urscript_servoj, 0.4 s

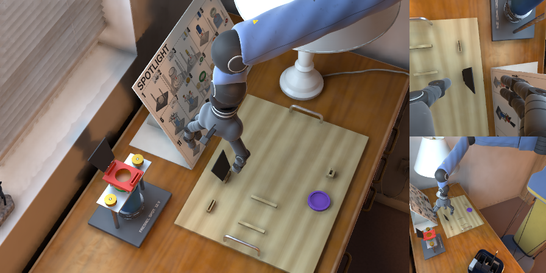R joints 79 57 -102 95 -63 -12 139, 760 -447 872, 12 1 -99, 97 -22 12, 105, tips 0 -68 177, 15 58 178, -15 61 178. Torso joints 857. Base. Camera 406 408 2222, 24 -53 -81, -92 -39 -1
servoj([1.3742, 0.9984, -1.7839, 1.6603, -1.0963, -0.2121, 2.4204])
rq_move(79)
set_thumb([0.000, -0.068, 0.177])
set_index([0.015, 0.058, 0.178])
set_middle([-0.015, 0.061, 0.178])
set_torso([0.857])
set_base([0.000, 0.000, 0.0000])

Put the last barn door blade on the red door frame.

servoj([1.3984, 0.9160, -1.8083, 1.5352, -1.2002, -0.0884, 2.2344])
rq_move(128)
set_thumb([0.000, -0.055, 0.177])
set_index([0.015, 0.039, 0.178])
set_middle([-0.015, 0.042, 0.178])
set_base([0.000, 0.000, 0.0004])
